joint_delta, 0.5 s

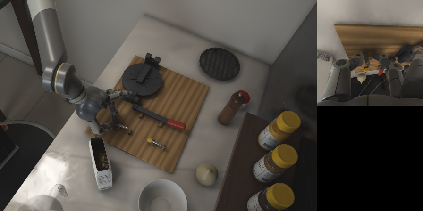R joints -92 94 -70 132 113 82 -171, 517 216 38, 46 23 -86, -14 97 18, 9, tips 0 -18 176, 30 116 164, 0 14 178, -30 116 164. Torso joints 929. Camera 787 -196 962, -14 51 -85, 88 45 12

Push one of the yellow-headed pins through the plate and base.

R601432467408278553514491t500506498i500500500m500492497r500500500
